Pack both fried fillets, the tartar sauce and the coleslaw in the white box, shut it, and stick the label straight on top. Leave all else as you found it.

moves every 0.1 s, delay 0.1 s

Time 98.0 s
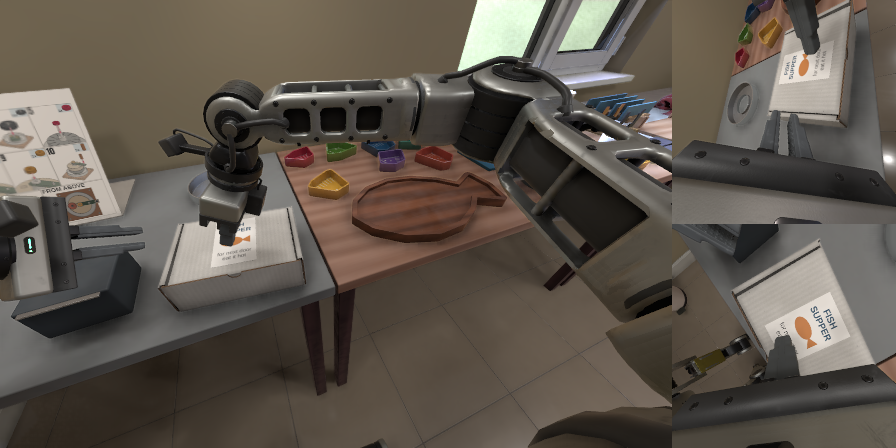C542 R454575322466594500500500600000e545523320 L424568317541558571518571432012e371532213

hold
R508497501500502500540 L493496503500500500540
R517492503500505500540 L485492506500500500540
R528486507500508500540 L478488510500500500540
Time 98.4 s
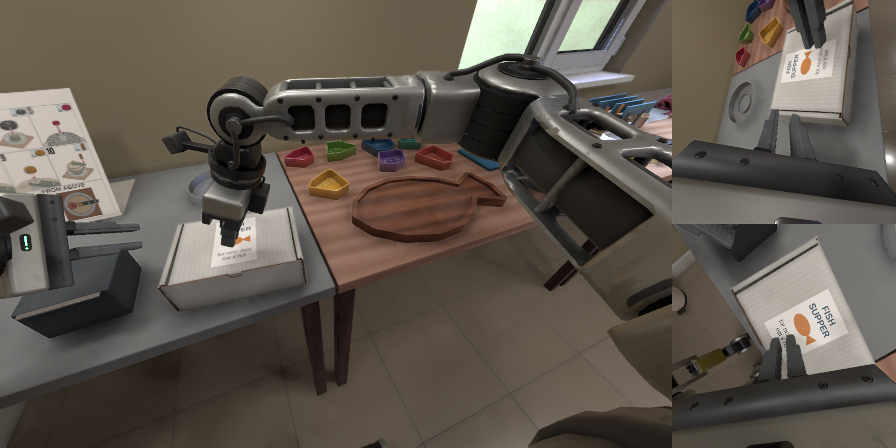C542 R459573323466594502505500600048e548522320 L419566319541558571518571432056e371532212

R536482508500510500521 L474487512500500500512
R541479509500512500500 L476488511
R542479509500512500500 L481490508
R542479509500511500500e538489491 L488493505
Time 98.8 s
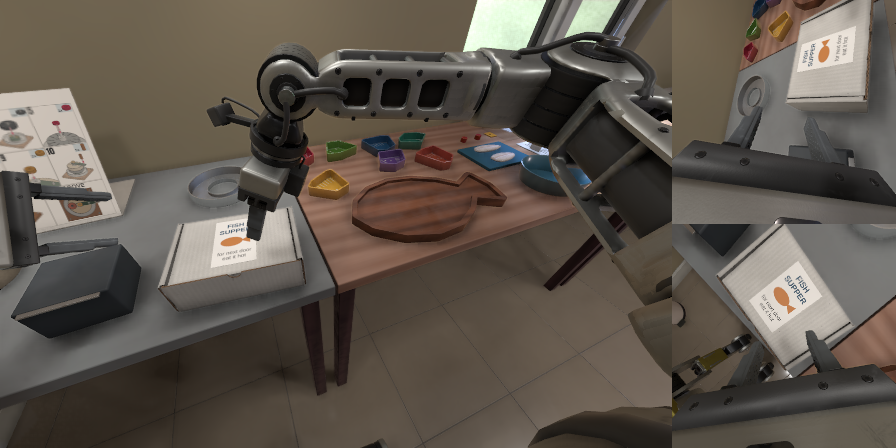C542 R474565326466594507520500598060e565518319 L411562323541558570518571431059e371532214

R540481508499511500500e536489489 L493497503
R533485506499509500500 L497499502
R523489505500506499500
R514493503500504499500 L500500500
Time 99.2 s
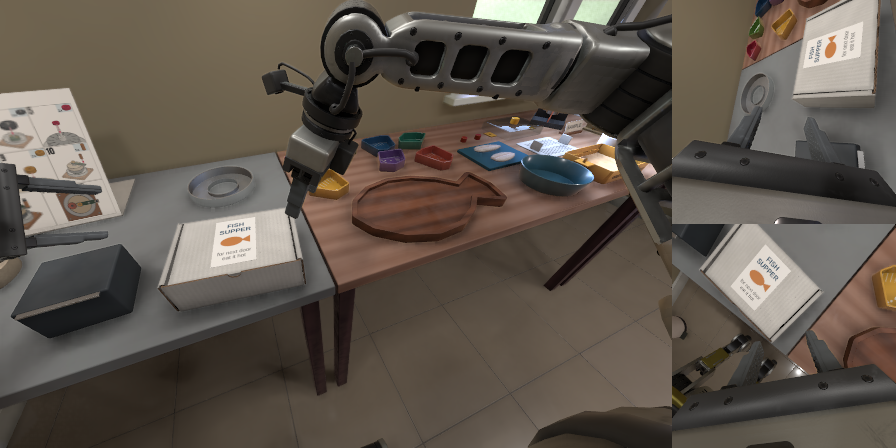C542 R488558329467594511532500595060e577514315 L409561323541558571518571432059e371532214

R508496502
R503498501500501500500
hold
hold
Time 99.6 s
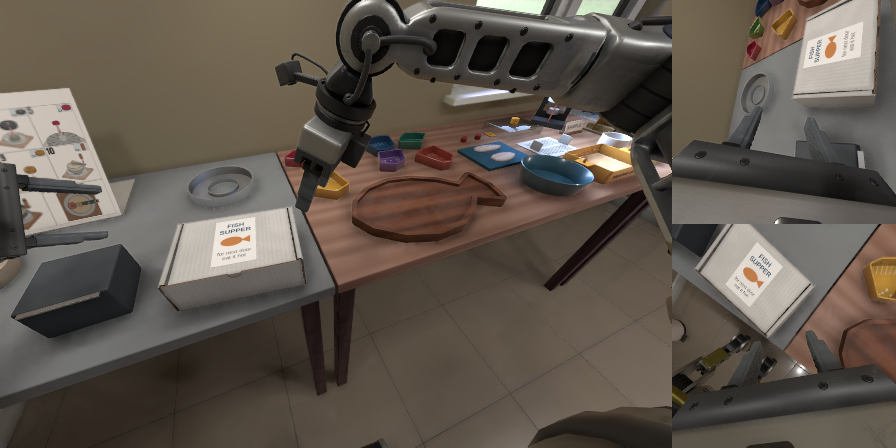C542 R490557330468594512534500594060e579514314 L409561323541558571518571432059e371532214

hold
hold
hold
hold
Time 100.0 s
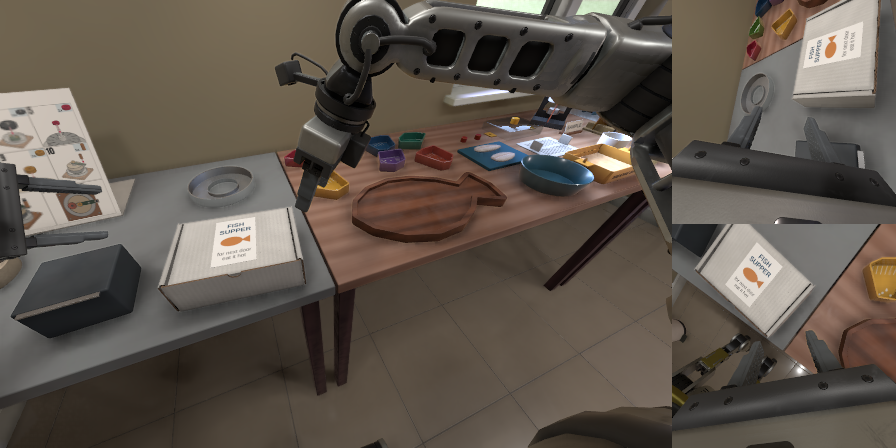C542 R490557330468594512534500594060e579514314 L409561323541558571518571432059e371532214

hold
hold
hold
hold
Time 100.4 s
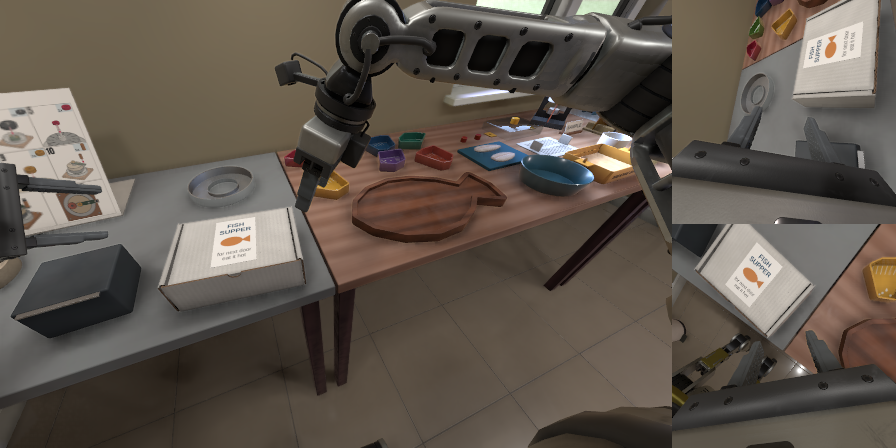C542 R490557330468594512534500594060e579514314 L409561323541558571518571432059e371532214

done
